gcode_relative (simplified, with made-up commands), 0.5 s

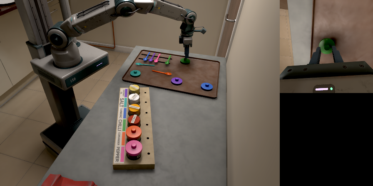R 568 471 57, 8 5 -100, 53 -85 0, 33. Base. Camera 1032 -592 679, -47 61 -63, 80 60 -1

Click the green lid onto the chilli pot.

G91 G1 X0.4 Y-1.7 Z-11.4
